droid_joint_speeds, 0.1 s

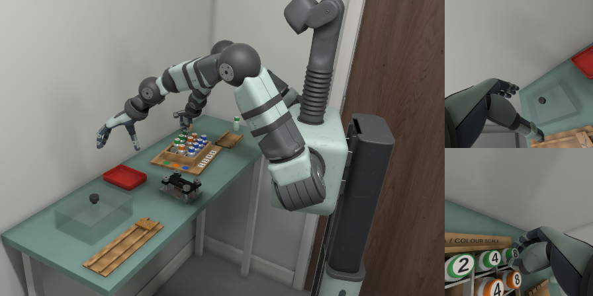R joints 125 8 -33 99 3 2 38, 493 -521 84, -1 -6 -100, 51 -86 5, 16, tips 12 25 104, 19 54 105, 5 54 105, -8 36 47. L joints 151 -6 33 93 30 -21 8, 561 28 271, 0 0 -100, -100 0 0, 81, tips 13 10 103, 18 -89 104, 3 -89 105, -11 -90 102. Torso joints 750. Base. Camera 160 1061 825, 10 -89 -45, -99 -15 8

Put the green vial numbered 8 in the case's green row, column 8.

[-0.06, 0.01, 0.02, -0.02, 0.03, 0.05, 0.04, 0.98, 0.000, 0.000, 0.000, 0.000, 0.000, 0.000, 0.000, 0.000, 0.000, 0.000, 0.000, 0.000, -0.01, -0.01, 0.00, -0.02, 0.00, -0.01, 0.00, 0.00, 0.000, 0.000, 0.000, 0.000, 0.000, 0.000, 0.000, 0.000, 0.000, 0.000, 0.000, 0.000, 0.000, 0.000, 0.000, 0.00]
